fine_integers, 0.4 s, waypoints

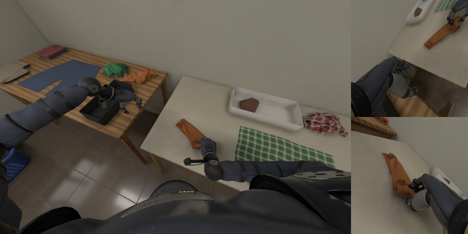R 339 -191 823, 24 -6 -97, 94 -25 24, 12, tips 16 40 120, 20 65 124, 4 69 124, -12 70 122, -28 73 110. L 543 160 976, 0 0 -100, -45 89 0, 50, tips 15 -14 125, 21 -79 125, 4 -79 125, -13 -80 122, -27 -82 109. Base. Head -8 55. Camera 121 -10 1468, 57 -8 -82, -14 -99 0
33865,-19091,82286,23261,17933,2214,1204,1640,4009,11960,2037,6504,12379,413,6923,12380,-1248,7032,12180,-2800,7277,10956,54280,16013,97583,7246,-30516,30,4999,1515,-1440,12460,2114,-7938,12521,440,-7940,12527,-1276,-7960,12179,-2705,-8217,10910,0,0,0,-1386,9595

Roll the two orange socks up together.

34253,-19239,82125,23021,17759,2478,3131,1479,2438,12470,2132,6973,12549,411,6951,12511,-1250,6979,12144,-2742,7130,10956,54292,16010,97576,7244,-30515,31,4998,1524,-1425,12460,2127,-7966,12518,448,-7954,12529,-1274,-7977,12182,-2700,-8234,10907,1,0,1,-1379,9594
